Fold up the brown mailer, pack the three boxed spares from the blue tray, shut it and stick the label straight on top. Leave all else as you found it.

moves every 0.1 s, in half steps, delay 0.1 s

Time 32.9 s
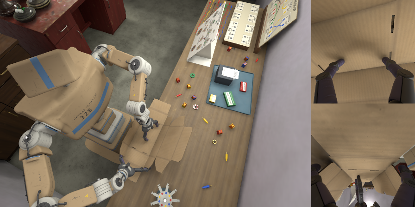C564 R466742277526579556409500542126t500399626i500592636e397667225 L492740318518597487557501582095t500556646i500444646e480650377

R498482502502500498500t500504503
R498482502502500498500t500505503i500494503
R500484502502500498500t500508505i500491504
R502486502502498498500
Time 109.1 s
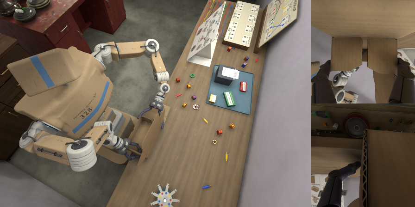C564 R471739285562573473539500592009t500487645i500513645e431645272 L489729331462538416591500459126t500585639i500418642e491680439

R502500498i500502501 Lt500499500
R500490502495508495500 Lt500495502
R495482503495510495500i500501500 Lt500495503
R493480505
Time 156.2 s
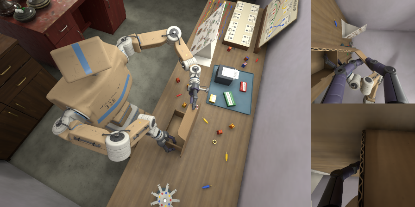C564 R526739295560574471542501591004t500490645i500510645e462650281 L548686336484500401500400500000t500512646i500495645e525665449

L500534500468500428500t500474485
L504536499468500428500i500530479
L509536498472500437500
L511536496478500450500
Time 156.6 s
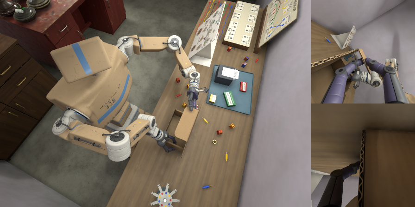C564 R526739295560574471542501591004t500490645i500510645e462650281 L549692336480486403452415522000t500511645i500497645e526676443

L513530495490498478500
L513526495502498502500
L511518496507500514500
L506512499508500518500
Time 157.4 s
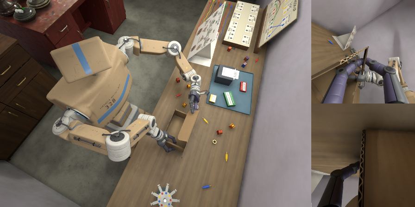C564 R526739295560575471542501591004t500490645i500510645e462650281 L551696335481487403458411520000t500511645i500497644e525682439

L484476509527500557500
L488480508520500541500
L493488505512500523500
hold
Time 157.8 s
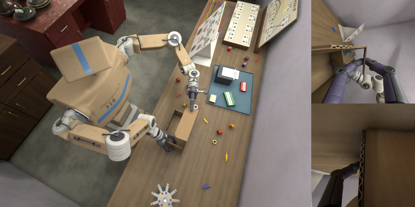C564 R526739295561574471542501591004t500490645i500510645e462650282 L548692336484496401489401505000t500510645i500497644e525672446

hold
hold
R499498496t500507497i500489496 L501498504505500507500t500487494i500515492
Rt500501500i500499500 L502494509508500512500t500501500i500501500
R499494496t500498500i500502500 L503488513508500518500t500502500i500498500
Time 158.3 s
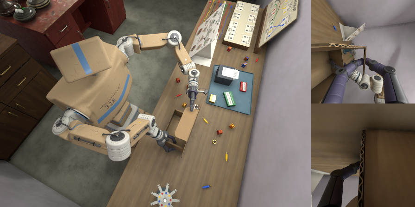C564 R526739295561574471542501591004t500490645i500510646e462650282 L548692336484497401492400504000t500510645i500497644e525670447

R499490496498500498500t500496500i500503500 L505484517511500525500t500503500i500496500
R500476498504500509500t500488500i500510499 L506482520514500530500t500509499i500485500
R500458498510500520500t500487501i500514500 L506478522514502531500t500525499i500473501
R496438497520498531500 L510476533517502536500t500536499i500464501
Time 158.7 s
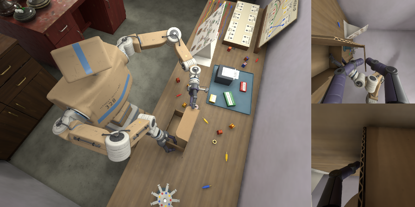C564 R526737295559575471542501591014t500484645i500515646e462649281 L550690340484502401508400497008t500516645i500492645e525667451

R493426496528494534500i500506501 L513476544520500541500t500532500i500464501
R482418498532492531500t500498500e461452463 L509476553520500541500t500517501
R469416500532490525500 L500476557517500536500t500505501
R445422499526492514500i500499500 L487476561511500525500e483478541
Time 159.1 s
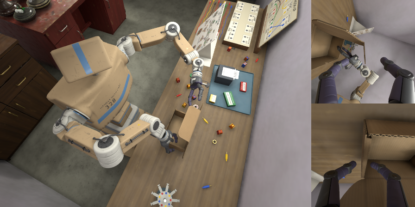C564 R524724295542590487540495592035t500475646i500526647e455639274 L552686348482510402535408485085t500553645i500452647e522663458

R423428498519494506500 L472478564505502513500
R404440500511496498500 L462478564
R397452503503498495500 L461480561502500500500
R393466504495500493500e438468467 L467484552
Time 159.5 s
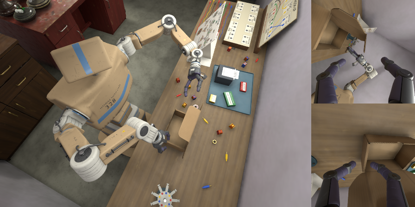C564 R511710295537593502536484592035t500474646i500526647e442631263 L548682361481512403546413480089t500553646i500448646e517659469

R398482507491502494500e452468486 L473488539
R419494506491504496500 L485492521
R442498504492504498500 L494496509500502500500e497510505
R467498499 Le502510498
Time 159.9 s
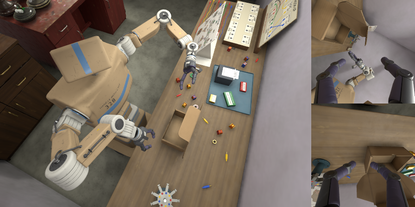C564 R491705297542591497536486592035t500474646i500525647e431625258 L543680370481513403546413480089t500553646i500448646e511658478

R486500499
hold
hold
L496496499
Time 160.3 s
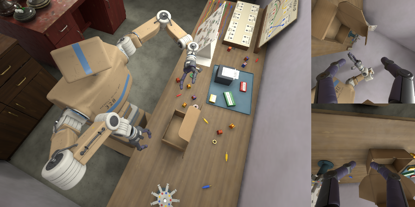C564 R488705297542591495537488592035t500474646i500525647e430624259 L543680370480513403546413480089t500553646i500448646e511660478

hold
L496496499
hold
L496496499
hold
L496496499
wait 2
L498496502499498504500
L499496506500498510500
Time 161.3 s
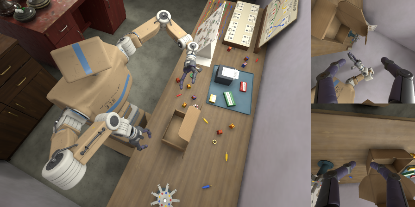C564 R488705297542591495537488592035t500474646i500525647e430624259 L543679370480513403546413480089t500553646i500448646e511659478

L500496512498496518500e494518509
L500496518499492524500e488526518
L503498527497490532500e483532523
L505496536498488538500e478528528
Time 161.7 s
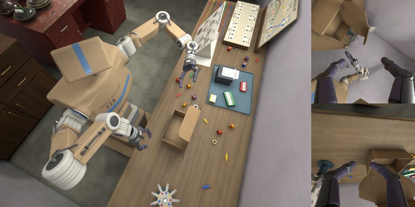C564 R488705297542591495537488592035t500474646i500525647e430624259 L544679373483509402559421483089t500553646i500448646e509663480

Re502502500 L507496546499486543500e471530531
R496498499 L509496555500484547500e462526535
L511498564502482549500e456520536
L509496573505480552500e451510539
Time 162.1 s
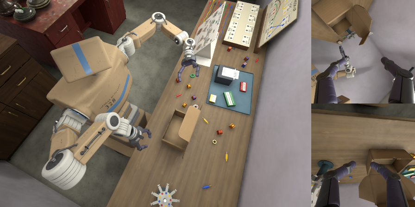C564 R487705297542591495537488592035t500474646i500525647e430623259 L546679383492505400582443491089t500553646i500448646e502668487

L506494579507478553500
L503494582511476553500
Re504502501 L498492579516476552500e442472533
L494490576520474551500e441452527
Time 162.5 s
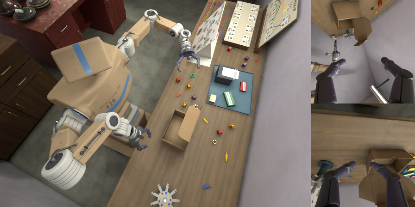C564 R487705297542591495537488592035t500474646i500525647e430624259 L548678400506510401597478503089t500553646i500448646e490669496

L487490571527474555500e445432519
L481484559530476551500e453422511
L478486538529478547500e465424499
L477486522530480541500e478424489
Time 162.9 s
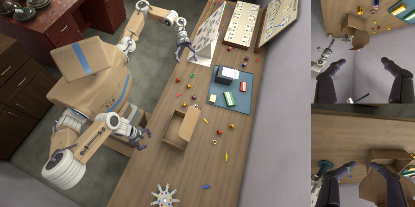C564 R487705297542591495537488592035t500474646i500525647e430624259 L546677413516531406597511520089t500553646i500448646e479657501

L474488507533482538500e486422481
L472490496533484536500e496422473
L472496486532486531500e505426466
L473498480529488527500e510432463
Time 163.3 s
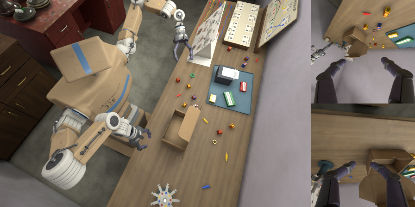C564 R487705297542591495537488592035t500474646i500525647e430624259 L541677415515556419588530537089t500553646i500448646e474641497

L474502476528490524500e512440464
L474504476525492519500e516452464
L478506477519494514500
L481504482514496511500
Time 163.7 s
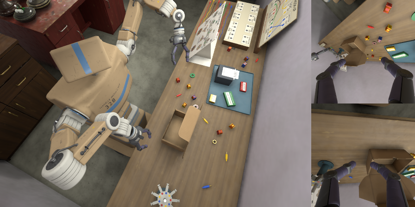C564 R488705297542591495537488592035t500474646i500525647e430623259 L537678410510572432580535549089t500553646i500448646e476629490

L486502487509498508500
L491500492505498503500
L495498497
L496496499500500500500
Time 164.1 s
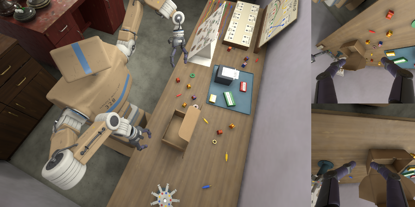C564 R487705297542591495537488592035t500474646i500525647e430623259 L535680408508577437577536553089t500553646i500448646e478624486

hold
hold
B499501498
B494506488
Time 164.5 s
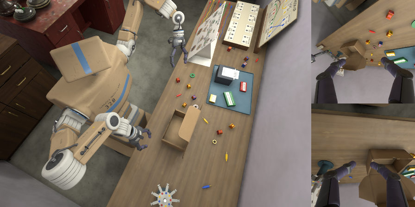C564 R487705297542591495537488592035t500474646i500525647e430623259 L535679408508577437577536553089t500553646i500448646e478624486

B486515471
B478524453
L494498507 B473530441
B470534434
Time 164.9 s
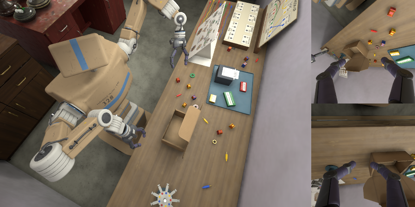C564 R477705299541591491545488588035t500474646i500525647e419623265 L535679405502577436582536545089t500553646i500448646e484624488

B470533436
B473530442
B479523454
B487514472
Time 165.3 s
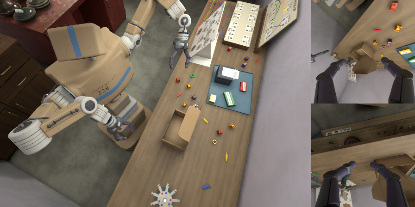C564 R458705308539591484560488579035t500474646i500525647e395623284 L534680402490577437588536530089t500553646i500448646e499624492

R497500495500500500500 B495506488
B497503491
R498498500 B496504483
B493508472
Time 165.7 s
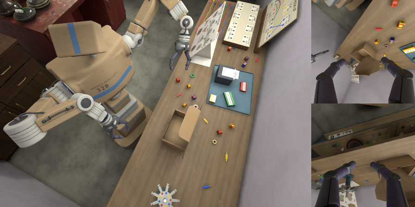C564 R454706308538591482564488576035t500474646i500525647e388624290 L534680399487577438590536526089t500553646i500448646e504624491

B490511461
R497496504 B487514451
B485516443
B484518435
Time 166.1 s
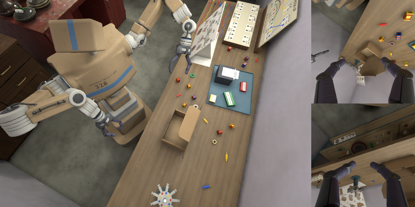C564 R443705311536591477572488568035t500474646i500525647e377623299 L533680392480577439592536515089t500553646i500448646e513624487

B482521427
B481522423
B479523419
B479523417
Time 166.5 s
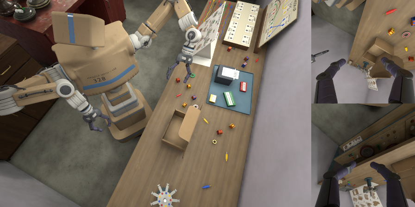C564 R424705318530591470585488551035t500474646i500525647e358623319 L529680378468577445593536496089t500553646i500448646e529624476

B479524415
B479525415
B479524419
B481522423
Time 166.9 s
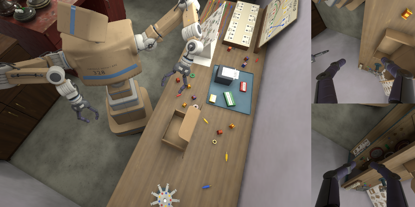C564 R404705331522591464595488529035t500474646i500525647e340623348 L520680364455577454589536473089t500553646i500448646e544624459

B482520427
B484518435
B485517441
B487514450
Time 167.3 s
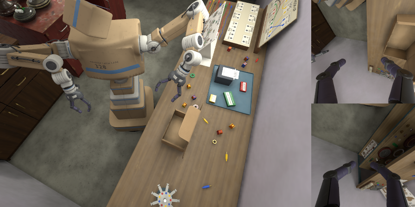C564 R390705345515591460599488509035t500474646i500525647e331623375 L511680353447577464582536456089t500553646i500448646e553624441

B489511460
B492508470
B495505481
B497503490
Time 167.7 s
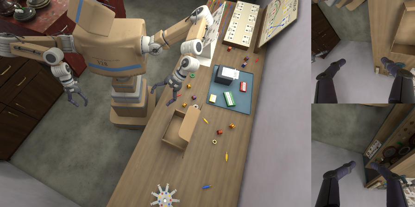C564 R384705353510591459599488499035t500474646i500525647e328623392 L505680349444577470577536447089t500553646i500448646e557624430

B495505488
B488513475
B480521457
B473529443
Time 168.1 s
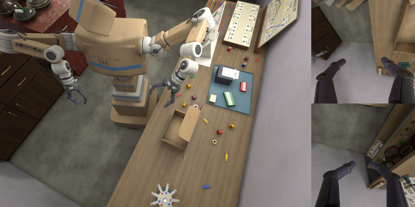C564 R382706359508591459599488493035t500474646i500525647e329623399 L503680348442577473574536443089t500553646i500448646e559624427

B470532436
B469533433
B473530440
B477525450
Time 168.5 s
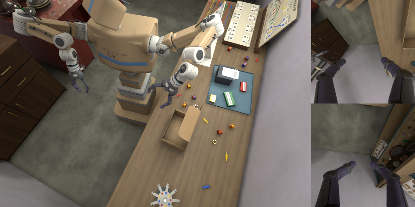C564 R382705380500591458596488476035t500474646i500525647e336623428 L499679347438577484562536431089t500553646i500448646e568624415

B485516468
B493507486
hold
hold
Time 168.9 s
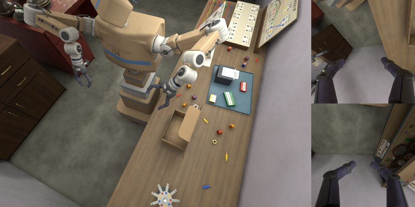C564 R384705388497591458594488468035t500474646i500525647e342624444 L497680347437577489557536426089t500553646i500448646e571624407

hold
hold
L520506512500496498500
L539518520501492494500
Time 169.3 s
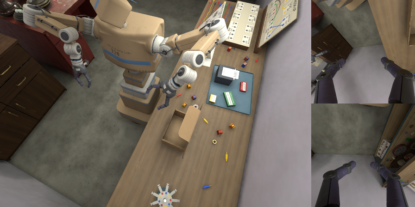C564 R383705388497591458594488468035t500474646i500525647e342623443 L497680347437577489557536426089t500553646i500448646e572624407

L565532532502486492500
L587544543504480489500
L600552548505478487500
L604554548505476487500e514508579
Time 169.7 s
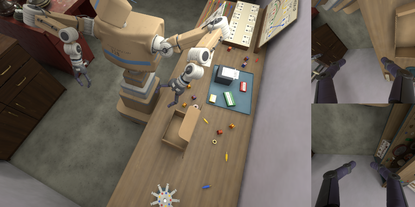C564 R383705388497591458594488468035t500474646i500525647e342623443 L512688353443580483567534434089t500553646i500448646e577628417

L606556551505476487500
L608554551505476485500
L604552548505476485500e501512564
L607552547505476485500e505522556
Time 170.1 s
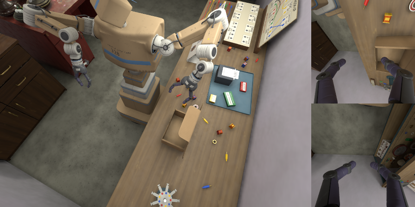C564 R383705388497591458594488468035t500474646i500525647e342623443 L534700363453585477580530447089t500553646i500448646e580630434

L608548541505476485500e507528546
L613544536506474483500e501516535
L617536526506472483500
L623528519506470483500
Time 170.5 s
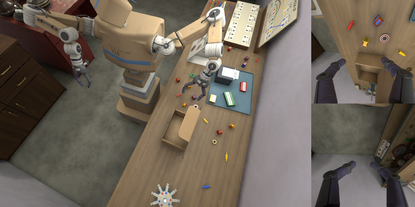C564 R383705388497591458594488468035t500474646i500525647e342623443 L557710370466590473590523463089t500553646i500448646e581636445

L625524516508470481500
L624522514508470481500
L624522512506470483500
L624524512504472482500
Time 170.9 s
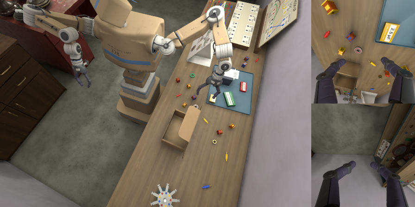C564 R383705388497591458594488468035t500474646i500525647e342623443 L583716373481594472598515484089t500553646i500448646e580634446

L616522514503476484500
L609520515505478487500
L601518517504482489500
L597518516502484488500
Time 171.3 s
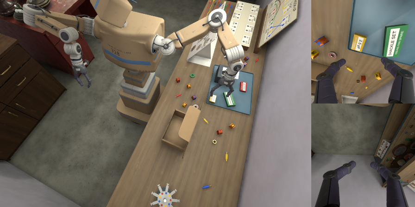C564 R383705388497591458594488468035t500474646i500525647e342623443 L606722376494596473600507500089t500553646i500448646e582636441

L589522514502486490500
L577526512502488492500
L554532507501492494500
L534532503
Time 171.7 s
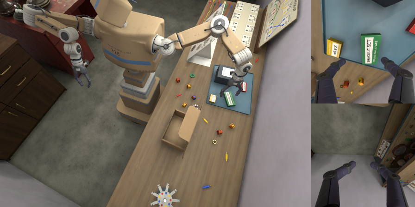C564 R383705388497591458594488468035t500474646i500525647e342623443 L623727379500597474600502509089t500553646i500448646e584639435

L520528502
L512518502
L504508501
hold
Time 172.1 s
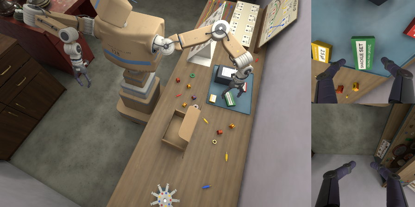C564 R383705388497591458594488468035t500474646i500525647e342624443 L627733379502597474600501510089t500553646i500448646e586644432

hold
L500496502
L499498504t500492500i500506500
L499502504t500486500i500512500
L501508504500502500500i500513500
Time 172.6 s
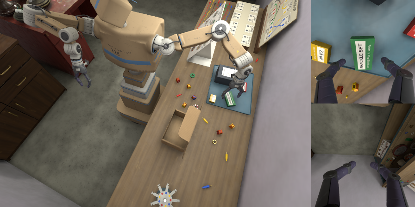C564 R383705388497591458594488468035t500474646i500525647e342623443 L627733379502597474599501510087t500552646i500449646e586644432

L502514502i500512500
L501520504500502498500i500512500
L501518504t500498500i500511500
L501514504t500492500i500501500
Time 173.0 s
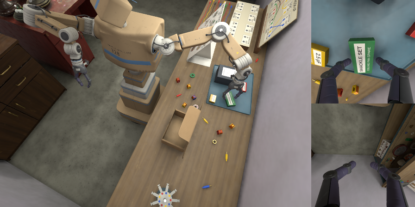C564 R383705388497591458594488468035t500474646i500525647e342623443 L628737379502597474600500509060t500540646i500464646e587646432

L500506502t500497499i500503499
Lt500495499i500508498
L498498502t500493498i500516496
hold
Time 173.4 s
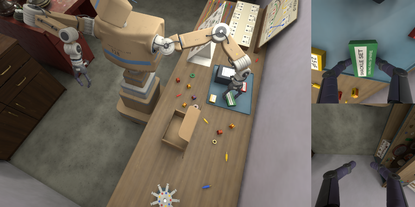C564 R383705388497591458594488468035t500474646i500525647e342623443 L628739379503597474600500509051t500536646i500468646e587647432

Lt500488498i500517496
Li500516497
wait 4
L498498502
hold
hold
L498490502
L494480499
L479464494500496500500
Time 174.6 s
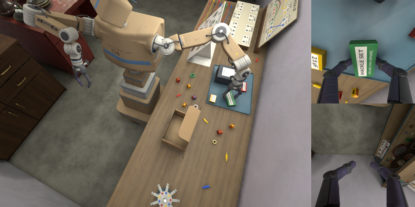C564 R383705388497591458594488468035t500474646i500525647e342623443 L628738379502597475600500509050t500535646i500469646e587647432

L461454490500494500500
L435450488502486500500
L413454486505480503500
L395460482509474504500
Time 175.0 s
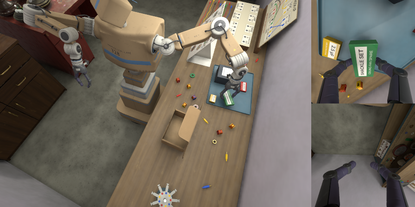C564 R383705388497591458594488468035t500474646i500525647e342623443 L618730376504597476599500516049t500535646i500469646e585642435

L387466483511472504500
L384470486513470505500
L382470488511468506500
L380472487509468506500
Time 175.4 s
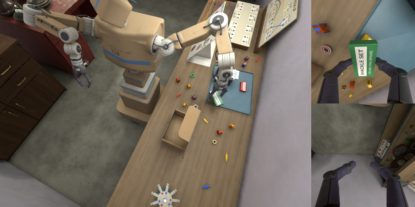C564 R383705388497591458594489468035t500474646i500525647e342623443 L595724373506599485594499535049t500535646i500469646e583636435

L382474488507466506500e494486458
L382474488505466505500e484472448
L382476486503464505500e480470439
L384478476502462502500e471466424
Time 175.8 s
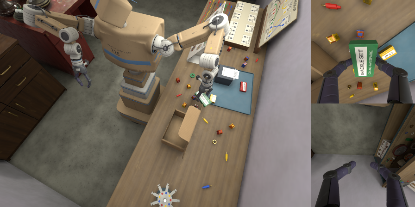C564 R383705388497591458594489468035t500474646i500525647e342623443 L571719370507599491582499557049t500535646i500469646e581632427

L392482461498460500500e464470407
L397486444493456494500e450470389
L407490427489454492500e429468381
L420496412489458492500e413474380
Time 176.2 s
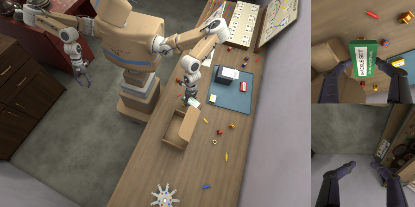C564 R383705388497591458594489468035t500474646i500525647e342623443 L551716361514599491562498578049t500535646i500469646e573625409

L435500403489466492500e406484393
L450502398491478494500e415502407
R499498504 L458504397493486496500e428520415
L466506401496492499500e440530426
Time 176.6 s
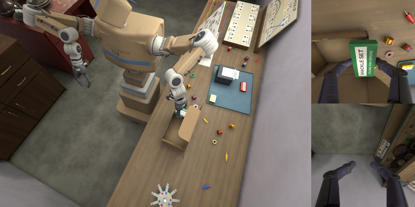C564 R383705388497591458594488468035t500474646i500525647e342623443 L539716340523597490545499589049t500535646i500469646e554621387

L470512408e446540434
L482528431e462542447
L493546456
L501562476
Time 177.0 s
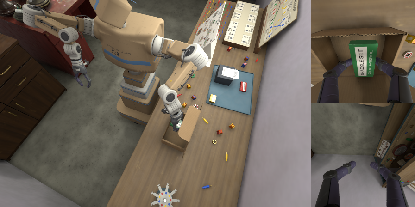C564 R383705388497591458594488468035t500474646i500525647e342623443 L533721324524597490542499591049t500535646i500469646e544628373

L506570491
L507566497
L506550499
L502530502
